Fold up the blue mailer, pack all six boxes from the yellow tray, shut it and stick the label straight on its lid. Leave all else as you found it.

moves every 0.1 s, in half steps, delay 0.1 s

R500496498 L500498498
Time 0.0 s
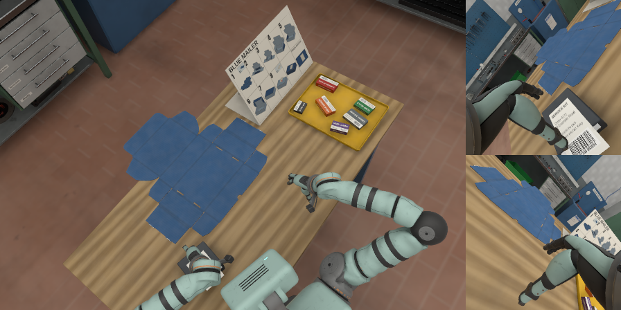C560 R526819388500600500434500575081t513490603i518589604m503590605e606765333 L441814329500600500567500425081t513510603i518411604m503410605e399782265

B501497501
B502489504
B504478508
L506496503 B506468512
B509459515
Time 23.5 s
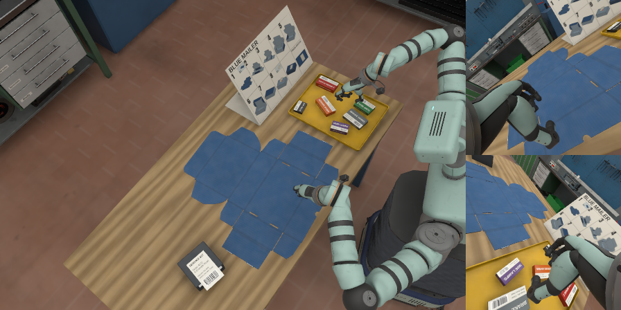C560 R580814477503599485402506519029t513511591i513567591m506536562e669773511 L533814380511599510590495456029t513489590i513432591m505463563e558781291

hold
hold
hold
R500498498 L499498496
R495506493500502500500 L481506481500504500500
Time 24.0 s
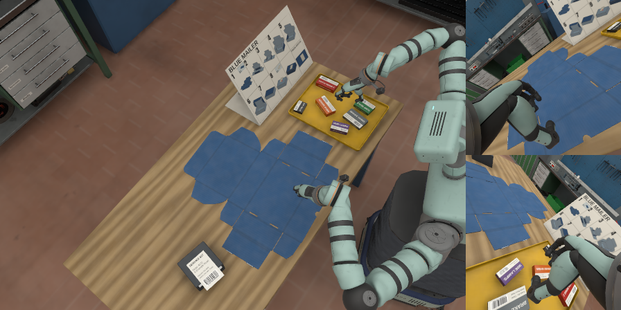C560 R580814477503599485402506519029t513511591i513567591m506536562e670772511 L533814380511599510589495456029t513489590i513432591m505463563e558781291

R488516488500504500500 L460516466500506500500
R482520485500504500500 L448520456500508500500
R480522483500504502500 L442524451500510502500
R480526483500504502500 L439526447502510502500
R478526483502506500500 L435524444502510502500
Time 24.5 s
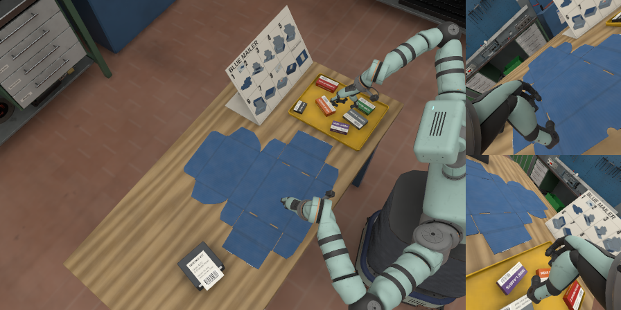C560 R575820474502599485403506523029t513511591i513567591m506536562e664770511 L520820370512599509586495449029t513489590i513432591m505463563e561785285

R478528483502506500500 L433526444500510502500
R476528482500506502500 L432528442500510502500
R476530482500506502500 L430530441500512502500
R476530482500506502500 L430530441500512502500
R476528482500504502500 L431528444500510502500
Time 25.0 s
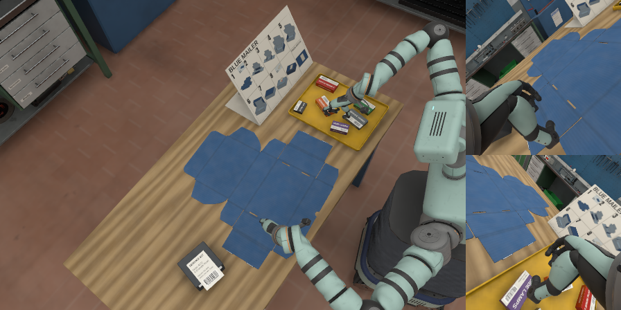C560 R568829469501599486404505528029t513511591i513567591m506536562e653767509 L500829354512599509580496440029t513489590i513432591m505463563e563790281

R478526483500504502500 L433526446500510502500
R480526485500506502500 L437526446498510502500
R480524485500506500500 L443524449498510502500
R482522485500504500500 L446520456500510502500
R484520488500504502500 L449520460500508502500
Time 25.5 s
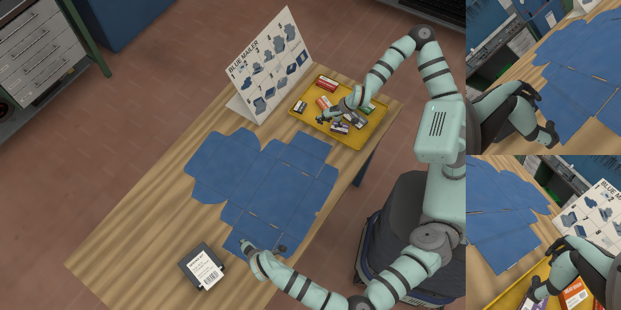C560 R561837464500599485406505533029t513511591i513567591m506536562e640766507 L482837339513599508573496432029t513489590i513432591m505463563e559797285

R487518490502504502500 L456518465498506502500
R491514491 L466512473498506502500
R495506495500502500500 L482504485
hold
hold
